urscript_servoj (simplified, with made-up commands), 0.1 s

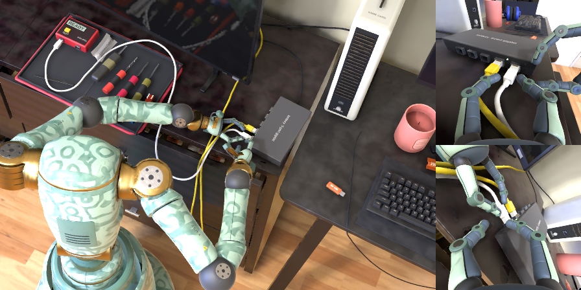R joints 117 144 -111 142 63 -25 44, 287 -391 37, 92 -8 -38, 27 -58 77, 21, tips 0 -30 97, 0 2 95. L joints 81 -22 -91 65 91 -13 68, 323 -376 20, -5 -97 -24, -100 5 0, 19, tips 0 15 96, 0 -15 96. Torso joints 184. Camera -696 -319 1714, 50 0 -87, 10 -99 5
right: servoj([2.0437, 2.5116, -1.9442, 2.4709, 1.0996, -0.4399, 0.7720])
right: rq_move(191)
right: set_thumb([0.000, -0.030, 0.097])
right: set_index([0.000, 0.002, 0.095])
left: servoj([1.4147, -0.3852, -1.5928, 1.1419, 1.5935, -0.2239, 1.1799])
left: rq_move(196)
left: set_thumb([0.000, 0.015, 0.096])
left: set_index([0.000, -0.015, 0.096])
set_torso([0.184])

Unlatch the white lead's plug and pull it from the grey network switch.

right: servoj([2.0490, 2.5137, -1.9603, 2.4730, 1.0521, -0.4431, 0.7974])
right: rq_move(192)
right: set_thumb([0.000, -0.029, 0.096])
left: servoj([1.3832, -0.4013, -1.5814, 1.1177, 1.6146, -0.2233, 1.1267])
left: set_thumb([0.000, 0.016, 0.096])
set_torso([0.185])
